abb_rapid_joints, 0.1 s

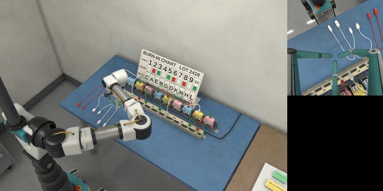R joints 91 46 -91 116 93 -81 36, 531 -116 881, -6 16 -98, 84 54 4, 16, tips 0 -15 168, 13 7 167, -13 7 167. Torso joints 316. Base. Camera -272 -955 2300, 52 40 -75, 57 -82 -4
MoveAbsJ [90.6,46.3,-90.6,115.8,93.0,-80.9,36.1], vmax, fine, tool0;
g_MoveTo 16.4;
Set_thumb [0.0,-14.6,167.8];
Set_index [12.8,7.1,167.4];
Set_middle [-12.7,7.1,167.5];
Set_torso [316.1];
Set_base [0.0,0.0,0.0];

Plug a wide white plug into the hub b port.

MoveAbsJ [90.8,41.0,-91.8,115.7,95.3,-84.6,49.9], vmax, fine, tool0;
Set_thumb [0.0,-15.1,167.5];
Set_index [12.6,6.9,167.2];
Set_middle [-12.8,7.1,167.4];
Set_base [0.1,0.0,0.0];
